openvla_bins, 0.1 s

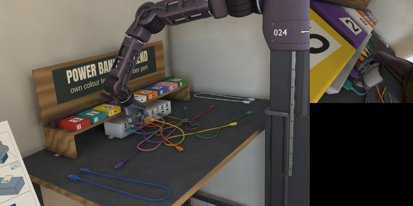R -72 80 1283, 9 96 28, 62 -27 74, 23, tips 13 21 105, 20 57 106, 6 58 106, -8 34 55, -18 32 50. Base. Camera 1322, -9 -95 -29

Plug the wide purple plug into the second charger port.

128 131 129 128 128 128 73 128 128 128 128 128 128 128 128 128 128 128 128 128 128 128 128 128 128
